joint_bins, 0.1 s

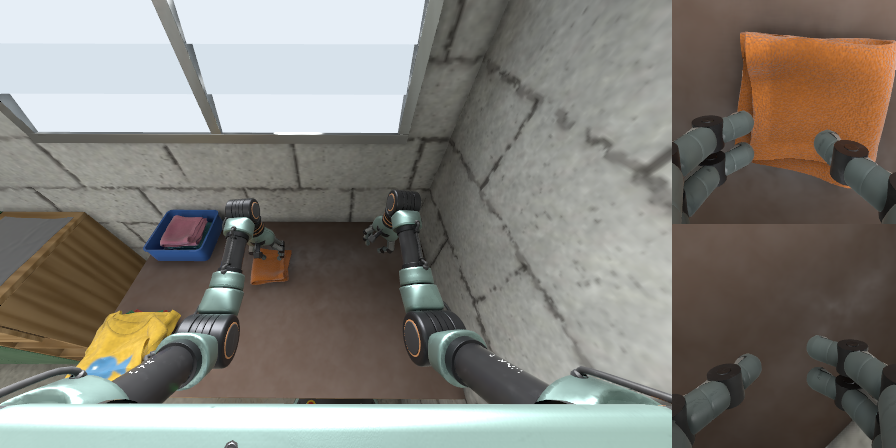R joints 27 -8 79 2 -99 -41, 578 -136 118, 10 17 -98, 70 69 19, 29, tips 0 -24 146, 12 23 147, -12 23 147. L joints 25 2 76 8 -101 -84, 555 231 84, 1 -11 -99, -10 99 -11, 39, tips 0 29 146, 12 -28 147, -12 -28 147. Torso joints 851. Base. Head 0 50. Camera 131 1 768, 64 0 -77, 0 -100 0

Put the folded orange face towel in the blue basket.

128 128 128 128 128 128 60 128 128 128 128 128 128 128 128 128 127 137 128 143 129 127 80 128 128 128 128 128 128 128 128 128 128 128 128 128 128 128
